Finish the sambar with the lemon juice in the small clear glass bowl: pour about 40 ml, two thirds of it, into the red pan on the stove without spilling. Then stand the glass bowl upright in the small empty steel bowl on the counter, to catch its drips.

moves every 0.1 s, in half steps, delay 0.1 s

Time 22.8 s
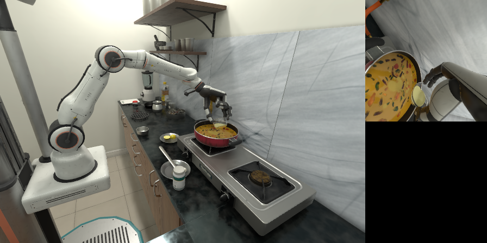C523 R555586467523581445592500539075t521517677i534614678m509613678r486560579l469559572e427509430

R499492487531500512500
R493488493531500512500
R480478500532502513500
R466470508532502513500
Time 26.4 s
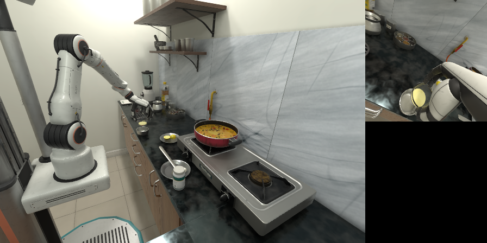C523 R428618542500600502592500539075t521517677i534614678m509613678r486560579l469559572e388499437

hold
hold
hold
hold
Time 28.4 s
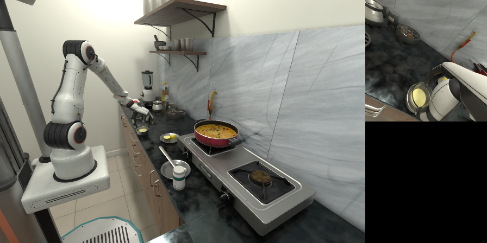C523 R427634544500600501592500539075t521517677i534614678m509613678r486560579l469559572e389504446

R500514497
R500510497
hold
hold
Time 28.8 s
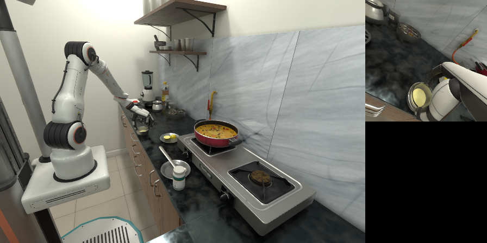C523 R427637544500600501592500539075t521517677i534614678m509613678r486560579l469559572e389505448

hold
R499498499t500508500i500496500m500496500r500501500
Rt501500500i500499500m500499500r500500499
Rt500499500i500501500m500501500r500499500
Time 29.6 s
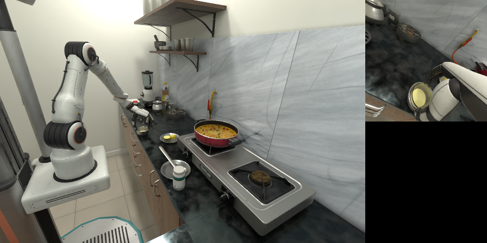C523 R427637544500600501592500539080t522515677i534616679m509616678r486559579l469559572e389505448

Rm500502500r500499505l500500504
R501494499t500497500i500504500m500505500l500498504
R501486499r500498510l501497508
R500472497t500496500i500505500m500506500l501498504
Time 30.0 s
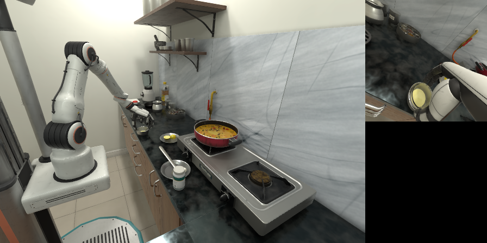C523 R427637544500600501592500539085t522513677i534620679m509619678r486559583l468559575e389505448

R499456496t500496500l502497505
R497442491t500495500i500505500m500505500r500500503l501498504
R496434487t500495500i500504500m500504500r500500503
R495432480t500495500i500505500m500505500l500500502
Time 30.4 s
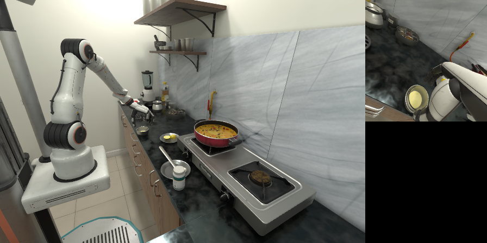C523 R427628543500600501592499539096t521508677i534625679m509625678r486557591l470555582e389502443

R492432474499500501500t500495500i500505500m500505500r499500502l500501502
R490436470t500495500i500505500m500505500
R492446469t500495500i500505500m500505500
R493458473t500495500i500505500m500505500
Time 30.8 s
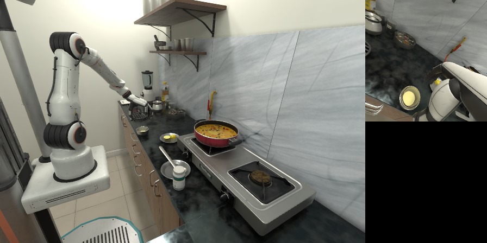C523 R425614538500600501592500539109t521502677i534631679m509631678r486557594l470555584e387497431

R495474480t500496500i500504500m500505500
R497486489
hold
hold
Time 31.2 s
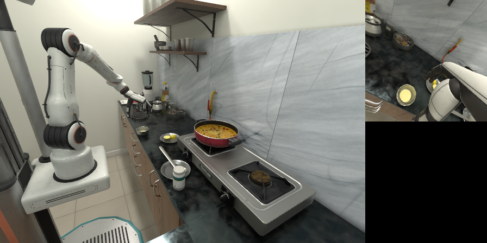C523 R424608534500600501592500539120t521496677i534637679m509637678r485557594l470555585e386495425

hold
hold
hold
hold
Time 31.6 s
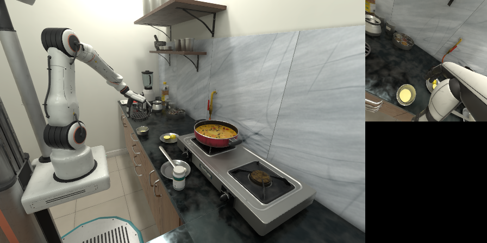C523 R424608534499600501592500539120t521496677i534637679m509638678r485557594l470555585e386495425

hold
hold
hold
hold
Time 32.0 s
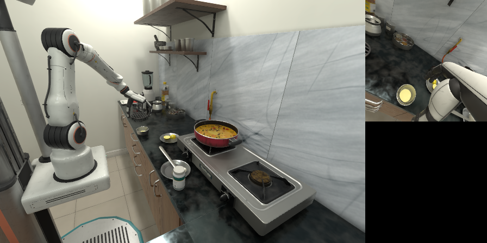C523 R424608534499600501592500539120t521496677i534637679m509638678r485557594l470555585e386495425

hold
hold
hold
hold
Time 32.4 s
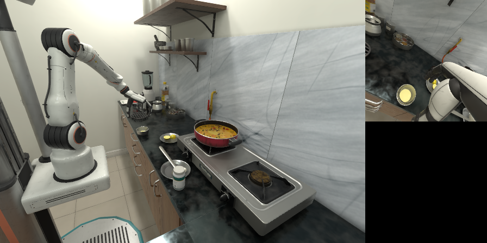C523 R424608534499600501592500539120t521496677i534637679m509638678r485557594l470555585e386495425

hold
hold
hold
hold
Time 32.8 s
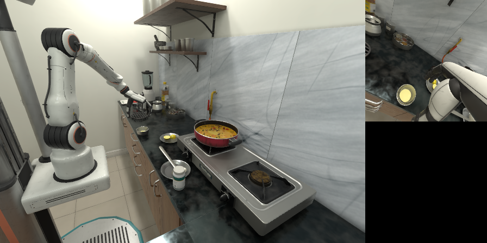C523 R424608534499600501592500539120t521496677i534637679m509638678r485557594l470555585e386495425

done
